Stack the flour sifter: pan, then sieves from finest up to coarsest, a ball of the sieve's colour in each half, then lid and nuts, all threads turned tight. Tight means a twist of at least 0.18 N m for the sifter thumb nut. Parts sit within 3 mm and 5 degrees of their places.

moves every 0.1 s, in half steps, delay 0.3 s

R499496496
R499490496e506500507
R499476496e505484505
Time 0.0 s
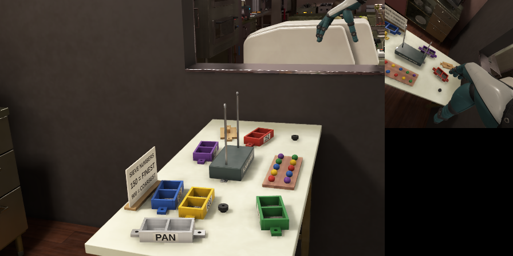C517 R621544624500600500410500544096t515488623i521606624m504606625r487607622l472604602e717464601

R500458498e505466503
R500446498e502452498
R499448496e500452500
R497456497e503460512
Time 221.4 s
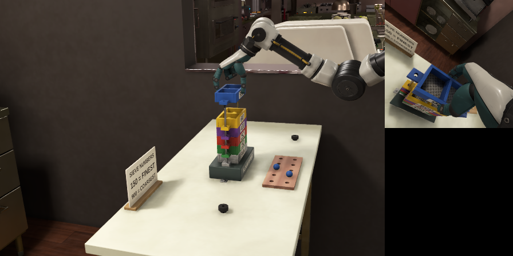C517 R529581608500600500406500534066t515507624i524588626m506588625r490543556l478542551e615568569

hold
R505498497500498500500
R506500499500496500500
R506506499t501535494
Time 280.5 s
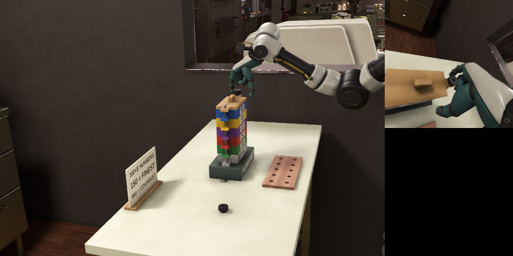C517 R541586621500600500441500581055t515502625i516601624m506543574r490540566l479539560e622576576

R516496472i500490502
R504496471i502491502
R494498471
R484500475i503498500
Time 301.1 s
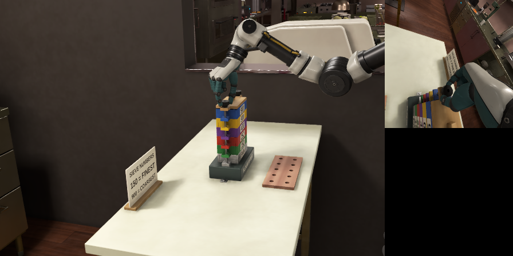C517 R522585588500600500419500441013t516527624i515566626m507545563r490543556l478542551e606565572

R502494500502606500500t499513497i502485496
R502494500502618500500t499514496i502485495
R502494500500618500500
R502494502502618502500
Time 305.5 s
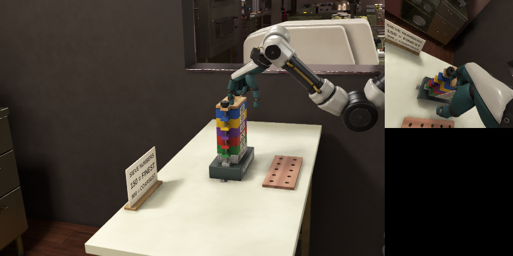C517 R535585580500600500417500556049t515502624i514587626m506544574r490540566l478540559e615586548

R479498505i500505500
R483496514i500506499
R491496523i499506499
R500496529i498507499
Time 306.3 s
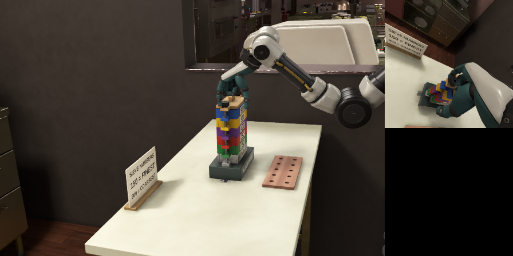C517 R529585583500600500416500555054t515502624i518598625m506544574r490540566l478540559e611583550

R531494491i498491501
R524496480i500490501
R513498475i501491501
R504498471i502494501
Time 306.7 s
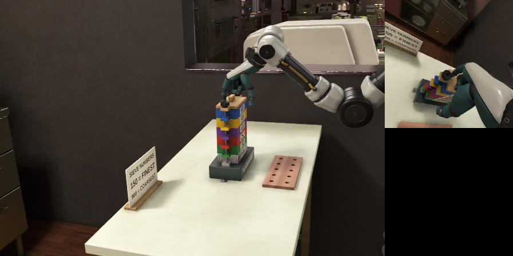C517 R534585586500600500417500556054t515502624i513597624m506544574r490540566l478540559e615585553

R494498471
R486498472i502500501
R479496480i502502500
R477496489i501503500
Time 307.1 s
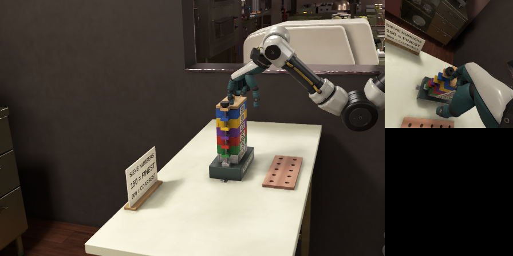C517 R536585581500600500417500556049t515502624i514587625m506544574r490540566l478540559e615587548

R478498501i501504500
R480498511i500506500
R488498519i499508499
R496498528i499507499
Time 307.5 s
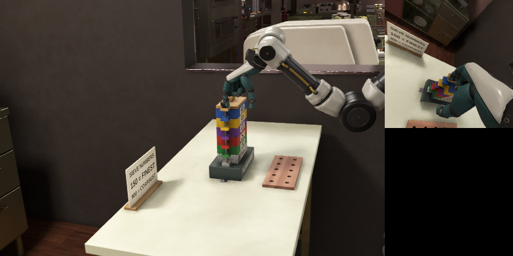C517 R531585578500600500417500556048t515502624i516586626m506544574r490540566l478540559e611585545

R507496531i498507499
R519496531i497504499
R529496522
R533496509i496494501
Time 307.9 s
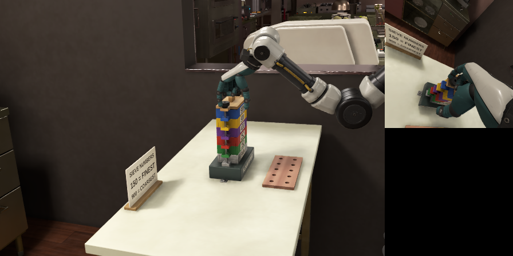C517 R528586582500600500416500555053t515502624i518597625m506544574r490540566l478540559e611583549

R532496497i497491501
R526496486i499490502
R520498477i501490501
R510498471i502492501
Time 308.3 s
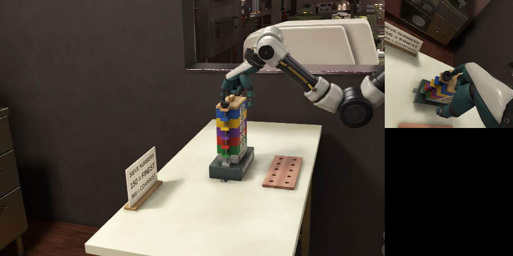C517 R534586586500600500417500556054t515502624i513598624m506544574r490540566l478540559e615585553

R497498468i502495501
R489498470i502499501
R480496476i502501500
R479496486i501503500
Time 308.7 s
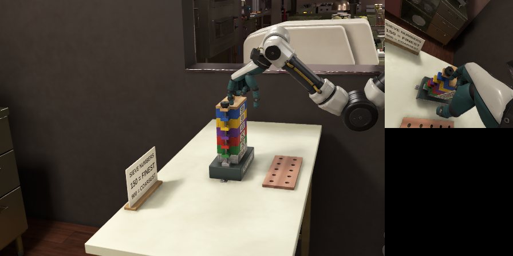C517 R536586581500600500417500556049t515502624i514587626m506544574r490540566l478540559e615587549

R477496497i501504499
R479498507i500505499
R485498516i499507499
R493496524i499508499
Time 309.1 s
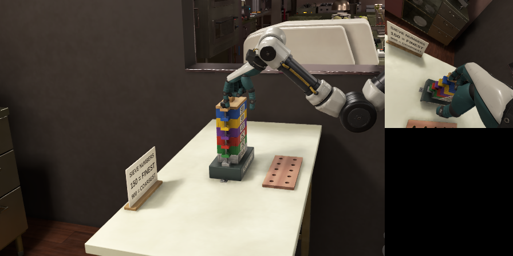C517 R531586578500600500417500556048t515502624i516586626m506544574r490540566l478540559e612585545

R504496530i498508499
R513496532i497508499
R524496527i497502500
R530496516i496496501
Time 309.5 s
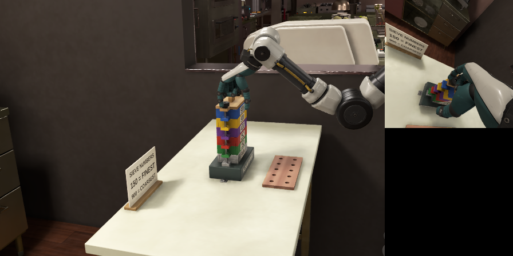C517 R528586581500600500416500555052t515502624i519594625m506544574r490540566l478540559e611584548

R533496503i497492501
R531496493i498490501
R530496496i500490501
R527492502i501492501
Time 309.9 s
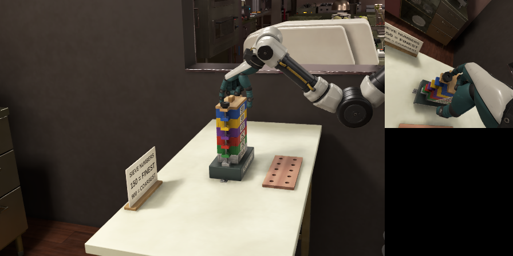C517 R533586586500600500417500556055t515502624i513599624m506544574r490540566l478540559e615585553

R517478504i501497501
R509468502i501501500
R502472500i501503500
Ri501502500
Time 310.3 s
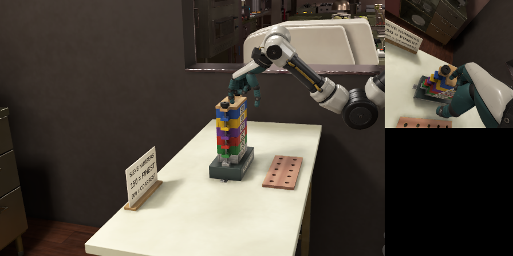C517 R538585586500600500417500556050t515502624i514589625m506544574r490540566l478540559e618586555

hold
hold
R481486496
R458478497
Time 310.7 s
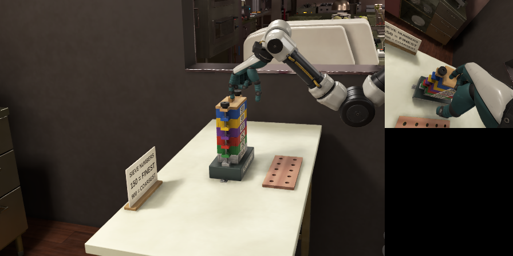C517 R538582586500600500417500556051t515502624i515592625m506544574r490540566l478540559e616585556

R444478496
R445486494
R466490495
R489494496
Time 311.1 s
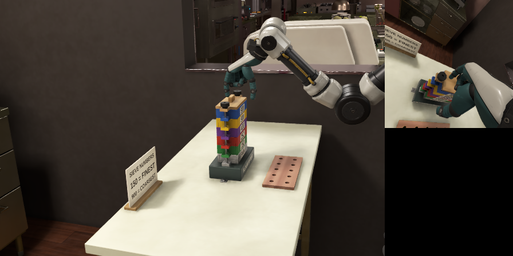C517 R531579586500600500417500556051t515502624i515592626m506544574r490540566l478540559e610581553

hold
hold
hold
R493506504t500506500i500495500
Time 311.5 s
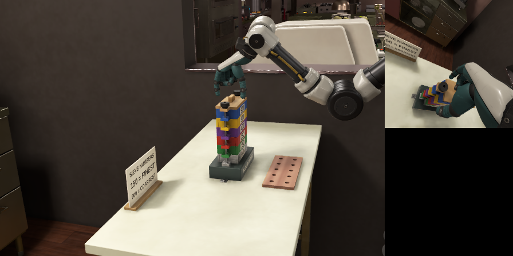C517 R527578586500600500417500556051t515502624i515592626m506544574r490540566l478540559e606578551

R485514507t500512500i500489500
R482522512t500512500i500489500
R484524512t500511500i500489500
R489526506t500502500i500497500
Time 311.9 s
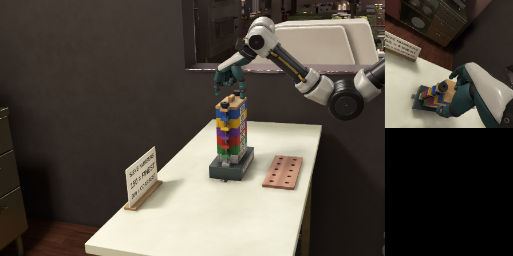C517 R525580587500600500417500556043t515507624i515587626m506544574r490540566l478540559e606578552

R496522501500494500500t501507499i501493499m500500498r500500498l500500498
R502514498500460500500t500502500i500497500m500500501r499500500l500499500
R503504497500422500500t500498500i500499500m500500501r500500501
R504496499500400502500t500503500i500495500m500500501r500500501l501500501
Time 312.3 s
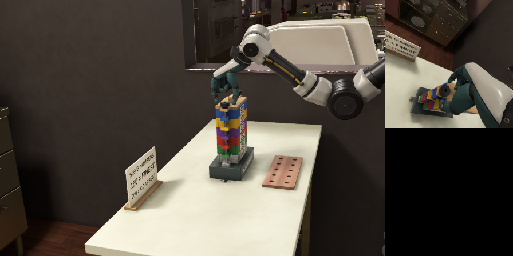C517 R522586589500600500416500555030t515516624i515577625m506544574r490540565l478540559e607578552

R502494500500394502500t500501500i499500500
R502494498498394502500i500501500
R501494496498394500500i500502500
R501492496498396500500
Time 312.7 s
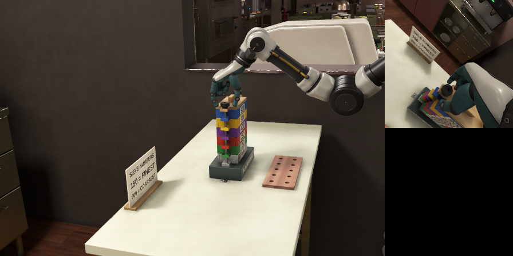C517 R523587589501600501400501497024t515519624i515573625m506543574r490540566l479539559e611576565

R501492496498398502500
R502492498498418502500
R502494498500438502500
R503496497500450500500
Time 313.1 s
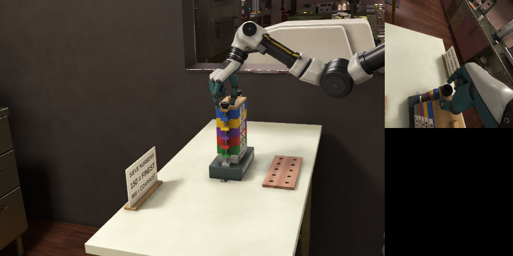C517 R522587589501600500426501432026t515518624i515575625m506543574r490540566l479539559e604563572

R503496497500454500500
R503494495500462500500
hold
R503496495502494500500
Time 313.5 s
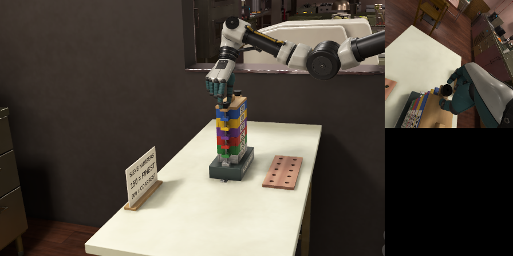C517 R522587589500600499458500409026t515518624i515575625m506543574r490540566l479539559e595548570

hold
hold
hold
hold
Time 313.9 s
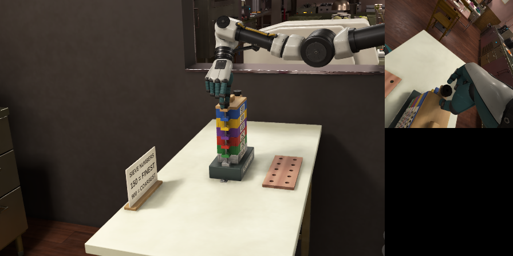C517 R522586589500600500467500406026t515518624i515575625m506543574r490540566l479539559e592543569

R505496497
R507496496
hold
hold
R503496495
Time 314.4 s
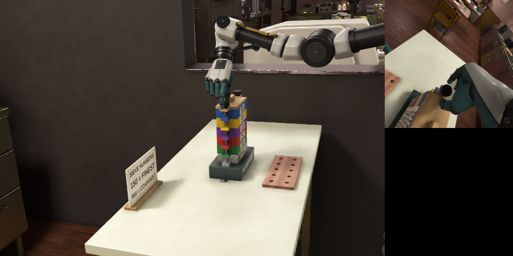C517 R522586589500600500467500406026t515518624i515575625m506543574r490540566l479539559e592543569

hold
Rt500505500i500496500
Ri500495500
hold
Rt500504500i500495500
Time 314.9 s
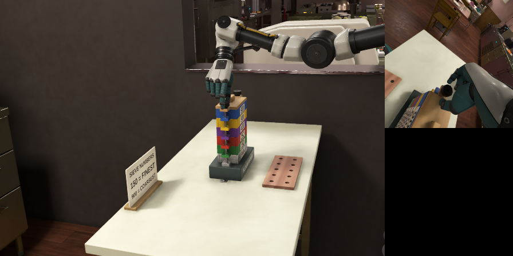C517 R522587589501600500467500406025t515519624i515574625m506543574r490540566l479539559e592544569

Ri500495500
Rt500503500i500495500
Rt500504500i500495500
Ri499500500
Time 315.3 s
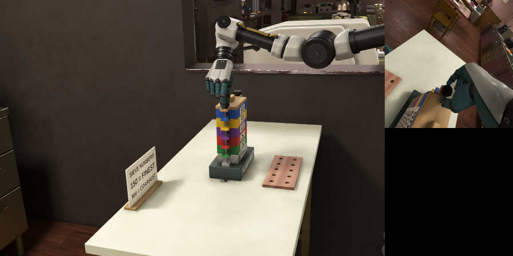C517 R522587589500600500467500406016t515525624i515568625m506543574r490540566l479539559e592544569

Rt500503499i500495499
Rt501512497i502486496m500500498r500500498l500500498
Rt502520493i504477492m500500497r500500497
Rt502523493i504475491m500500497l500500497
Rt502523492m500500497r500500497
Rm500500497r500500497l501501498
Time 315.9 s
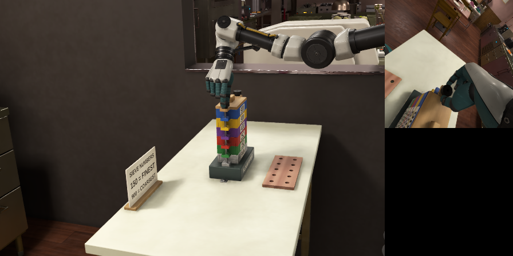C517 R522587589500600500467500406013t515527624i515566625m506543573r490540565l479539558e592544569

Rm500500497r500500497l501501498
R503496497500516502500m500500497r500500497l500501498
R503496497500534502500
R503496497500548500500m500500497r500501497l500500498
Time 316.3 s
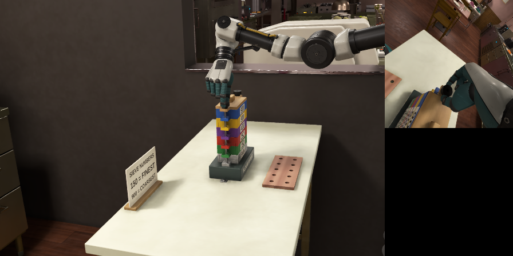C517 R522587589500600500467500406012t515528624i515565625m506544569r490540561l479540555e592544569

R503496497500556500500
R503496497500564500500m500500497l500501498
R503496497500568500500
R503496497500568500500m500501498r499501499
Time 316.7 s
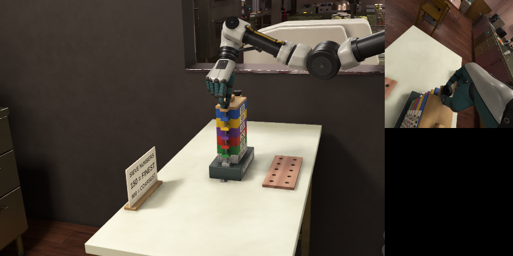C517 R522587589500600500445500417012t515528624i515565625m506544566r491541558l479540553e600558571

R503496497500568500500
R503496497500568500500
R503496497500568500500t504522493r500501499l500500499
R503496497500568500500
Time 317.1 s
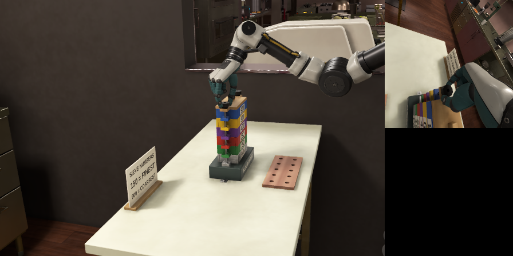C517 R522587588500600500413500450012t514528624i515565625m506544563r490541557l478541552e609569571

R503496497500568500500
R503496497502568500500
R503496497502568498500
R503496497502568498500
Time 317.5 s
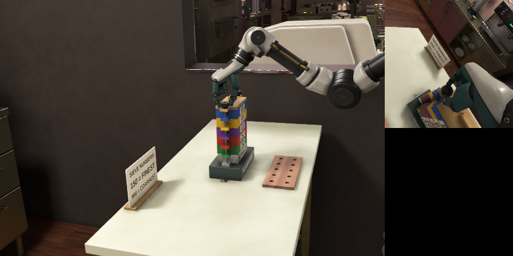C517 R522587588500600499400500495012t514528624i515566625m506545563r490542556l478542551e612577565

R503496497500568498500
R503496497502568500500
R503496497502568498500
R503496497502568498500
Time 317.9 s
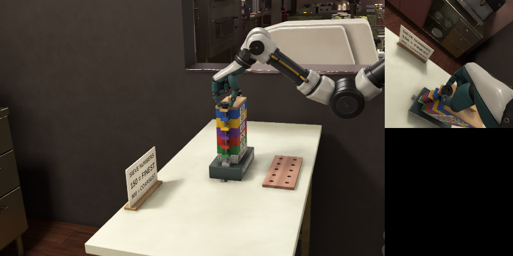C517 R522587588499600500409500541012t514528624i515566625m506545563r490542556l478541551e609579555

R503496497500570498500
R505496497500570498500
R505496497502568498500
R505496497502568498500t506522493r500501500
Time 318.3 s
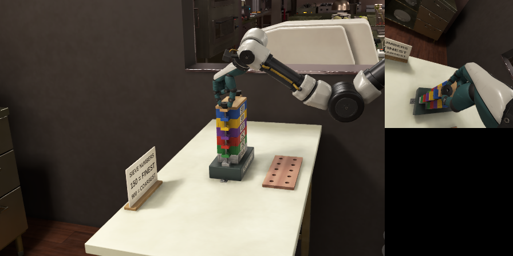C517 R522587589499600500437500578012t513528624i515566625m506545563r490542556l478541551e603578545

R505496497500570498500
R505496497500566498500
R505496497499550496500t508522493
R505496495499534496500
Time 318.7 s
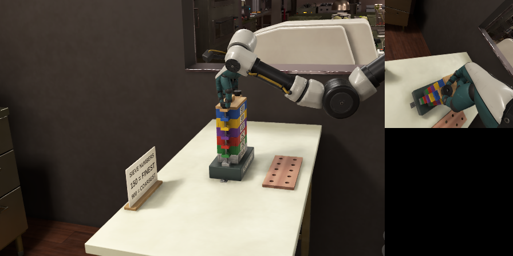C517 R522587589499600500479499598012t512528624i516565625m506545563r490543556l478541551e596571540

R505496495500526498500
R505496495500524498500t510523493
R503496497500496500500
hold
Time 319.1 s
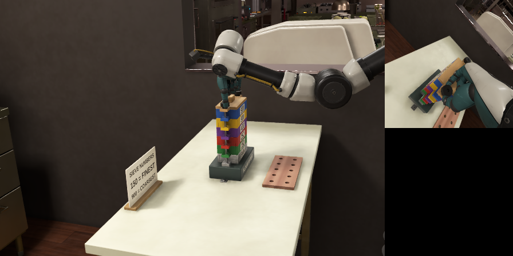C517 R522587589499600500511500599012t511528624i516565625m506545563r490543556l478541551e592565540

Rt511524492i503478492
hold
hold
hold
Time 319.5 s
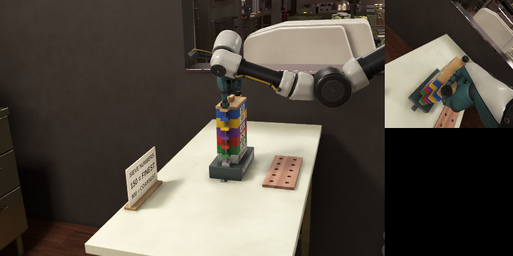C517 R522587589499600501511500599012t513527624i516564625m506545563r490543556l478541551e592566540

R501496496500516500500
R502496498500532500500t510527490i502475490
R502496498500540500500i502474489
R502496498500540500500t512528490
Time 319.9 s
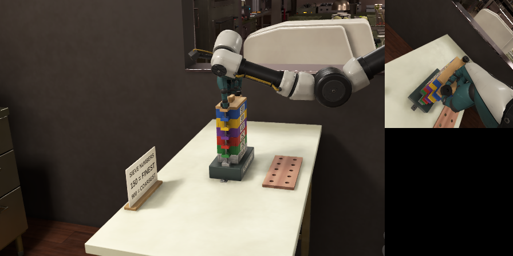C517 R522587589499600500512500599012t514528624i517564625m506545563r490543556l478541551e592565540

R503494495500540500500i505475490
R503496495500538500500
R502496498500488500500
Rt514527490i498473488
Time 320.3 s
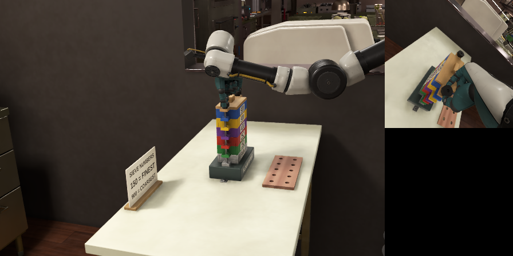C517 R522587589499600501536500593012t511528624i515564625m506545563r490543556l478541551e587557540

Rt514527489i497472487
hold
hold
R498496500500500502500t513528489i499473488
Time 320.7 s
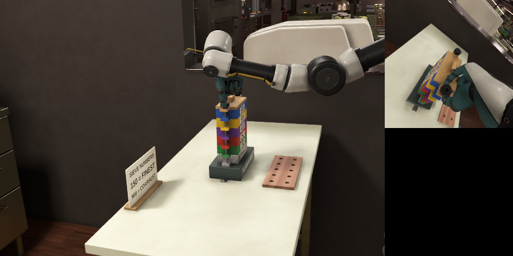C517 R523587589500600500535500594011t515528624i523564626m506545563r490543556l478541551e588558540

R502496498500500500500
hold
hold
Rt514528489i500474489
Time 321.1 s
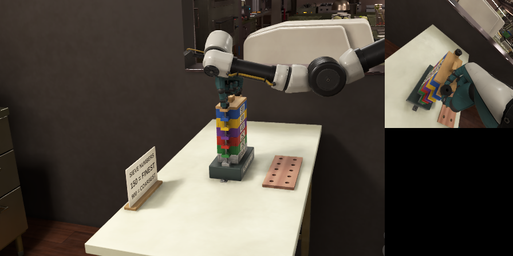C517 R523587589499600500535500594012t514528624i520564625m506545563r490543556l478541551e588558540

R502496498
R502496498
Rt513529489i497472488
hold
